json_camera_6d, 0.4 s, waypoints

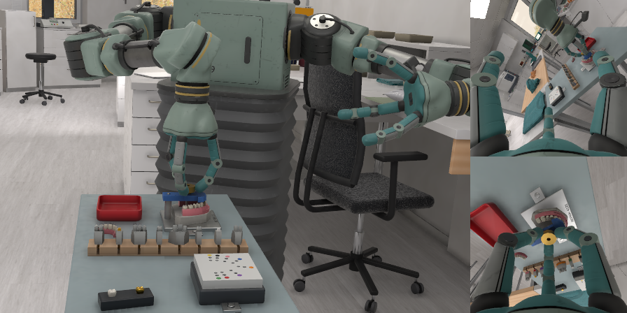R -83 50 1140, -6 97 22, 68 20 -71, 23, tips 0 -19 147, 17 10 146, -17 10 147. L 203 -89 1060, -99 5 -11, -10 18 98, 142, tips 0 82 147, 71 -41 147, -71 -41 147. Base. Camera 381, 6 -97 -22
{"right": {"position": [-0.083, 0.050, 1.140], "rotation": [0.735, -0.107, 0.670, 0.676, 0.201, -0.709], "gripper": 0.023, "thumb": [0.000, -0.019, 0.147], "index": [0.017, 0.010, 0.146], "middle": [-0.017, 0.010, 0.147]}, "left": {"position": [0.203, -0.089, 1.060], "rotation": [-0.067, -0.983, 0.170, -0.095, 0.176, 0.980], "gripper": 0.142, "thumb": [0.000, 0.082, 0.147], "index": [0.071, -0.041, 0.147], "middle": [-0.071, -0.041, 0.147]}, "base": [0.000, 0.000, 0.000]}

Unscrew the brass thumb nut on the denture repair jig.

{"right": {"position": [-0.084, 0.049, 1.140], "rotation": [0.159, -0.211, 0.965, 0.985, 0.093, -0.142], "gripper": 0.005, "thumb": [0.000, -0.009, 0.143], "index": [0.007, 0.004, 0.141], "middle": [-0.004, 0.003, 0.141]}, "left": {"position": [0.203, -0.090, 1.060], "rotation": [-0.068, -0.983, 0.171, -0.095, 0.177, 0.980], "gripper": 0.142, "thumb": [0.000, 0.082, 0.147], "index": [0.071, -0.041, 0.147], "middle": [-0.071, -0.041, 0.147]}, "base": [0.000, 0.000, 0.000]}
